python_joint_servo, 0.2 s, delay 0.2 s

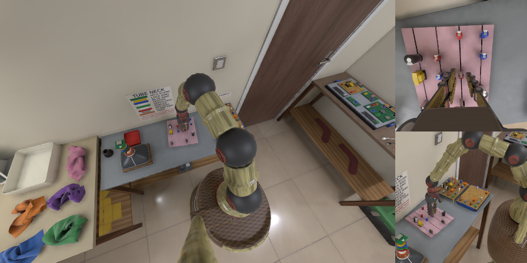R joints -15 35 37 79 0 29 18, 603 156 51, -1 0 -100, -4 -100 0, 28. Torso joints 268. Camera 44 179 1001, 47 -11 -88, -22 -97 0
arm.servo_j([-0.265, 0.610, 0.639, 1.387, 0.000, 0.506, 0.308])
arm.gripper.move(0.028)
torso.move(0.268)

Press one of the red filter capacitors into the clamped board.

arm.servo_j([-0.266, 0.628, 0.646, 1.379, -0.002, 0.482, 0.311])
arm.gripper.move(0.000)
